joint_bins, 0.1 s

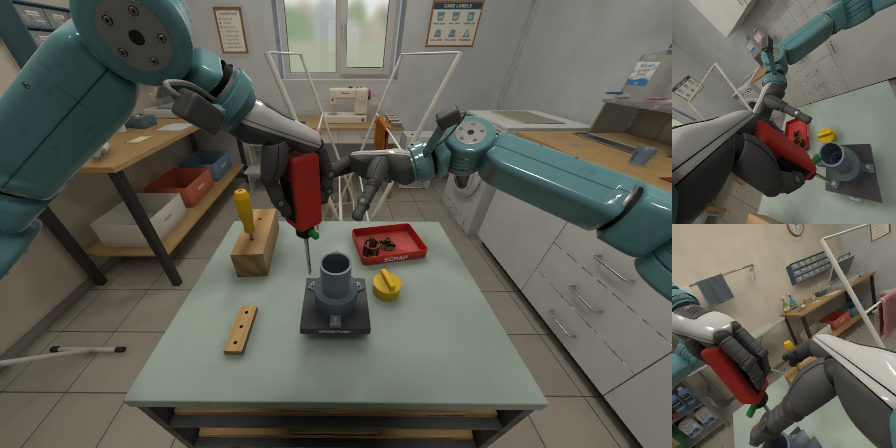R joints 103 34 -80 81 143 -52 16, 534 4 1097, -58 69 -43, 77 64 0, 96, tips 15 -12 123, 24 104 125, 6 104 125. L joints 105 29 -55 105 84 -89 25, 496 49 1114, 3 -4 -100, -64 77 -5, 39, tips 16 -21 124, 24 -79 126, 7 -72 126. Torso joints 213. Base. Head 0 35. Camera 197 0 1283, 82 0 -57, 0 -100 0

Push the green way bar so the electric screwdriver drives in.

127 127 128 131 127 131 129 250 128 131 129 128 122 129 128 122 128 128 128 128 128 128 128 128 65 128 128 128 128 128 128 128 128 128 128 128 128 128 128 128
